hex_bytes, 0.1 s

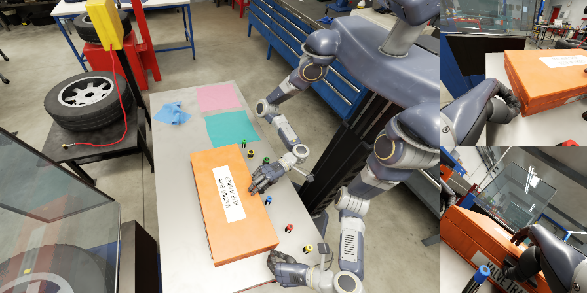R 139 731 368, -59 71 -37, -61 -70 -37, 55, tips 15 11 124, 23 82 126, 6 81 125, -10 40 66, -21 39 60. L 182 786 153, -18 75 64, 96 1 27, 0, tips 14 -40 124, 23 -47 124, 6 -50 125, -9 -41 60, -21 -40 55. Base. Camera 817, -1 77 63, 100 1 0

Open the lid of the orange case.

800800800800800800704800800800800800800800800800800800800800800800800800800800800800FFF800800800800800800800800800800800800800800800800800800
